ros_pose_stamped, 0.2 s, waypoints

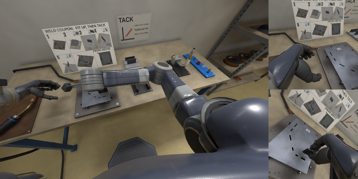R 448 66 83, 2 0 -100, 100 -1 2, 0, tips 15 40 124, 24 54 125, 6 54 125, -10 42 56, -22 42 51. L 489 303 104, 2 -60 -80, -100 -4 0, 64, tips 15 -7 124, 21 -86 126, 4 -86 125, -12 -87 122, -27 -89 109. Base. Camera 103 -20 509, 56 -17 -81, -29 -96 0
right_pose: {position: {x: 0.4483, y: 0.0664, z: 0.0829}, orientation: {x: 0.709, y: 0.705, z: 0.009, w: 0.009}}
right_gripper: {position: 0.0000}
right_thumb: {thumb_x: 0.0152, thumb_y: 0.0400, thumb_z: 0.1241}
right_index: {index_x: 0.0238, index_y: 0.0538, index_z: 0.1254}
right_middle: {middle_x: 0.0059, middle_y: 0.0542, middle_z: 0.1249}
right_ring: {ring_x: -0.0100, ring_y: 0.0424, ring_z: 0.0560}
right_little: {little_x: -0.0219, little_y: 0.0417, little_z: 0.0512}
left_pose: {position: {x: 0.4894, y: 0.3027, z: 0.1044}, orientation: {x: 0.684, y: -0.656, z: 0.229, w: 0.220}}
left_gripper: {position: 0.0642}
left_thumb: {thumb_x: 0.0150, thumb_y: -0.0071, thumb_z: 0.1243}
left_index: {index_x: 0.0208, index_y: -0.0864, index_z: 0.1257}
left_middle: {middle_x: 0.0039, middle_y: -0.0863, middle_z: 0.1253}
left_ring: {ring_x: -0.0123, ring_y: -0.0872, ring_z: 0.1217}
left_little: {little_x: -0.0274, little_y: -0.0886, little_z: 0.1092}
base: {forward: 0.0000, left: 0.0000, turn_left: 0.000}

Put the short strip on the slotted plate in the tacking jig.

right_pose: {position: {x: 0.4327, y: 0.0837, z: 0.0709}, orientation: {x: 0.709, y: 0.706, z: 0.008, w: 0.008}}
right_thumb: {thumb_x: 0.0171, thumb_y: 0.0549, thumb_z: 0.1183}
right_index: {index_x: 0.0217, index_y: 0.0449, index_z: 0.1219}
right_middle: {middle_x: 0.0055, middle_y: 0.0480, middle_z: 0.1221}
right_ring: {ring_x: -0.0103, ring_y: 0.0423, ring_z: 0.0562}
right_little: {little_x: -0.0212, little_y: 0.0407, little_z: 0.0519}
left_pose: {position: {x: 0.4891, y: 0.3023, z: 0.1046}, orientation: {x: 0.684, y: -0.659, z: 0.224, w: 0.218}}
left_gripper: {position: 0.0634}
left_thumb: {thumb_x: 0.0167, thumb_y: -0.0059, thumb_z: 0.1243}
left_index: {index_x: 0.0207, index_y: -0.0862, index_z: 0.1257}
left_middle: {middle_x: 0.0038, middle_y: -0.0857, middle_z: 0.1254}
left_ring: {ring_x: -0.0129, ring_y: -0.0867, ring_z: 0.1211}
left_little: {little_x: -0.0276, little_y: -0.0880, little_z: 0.1094}
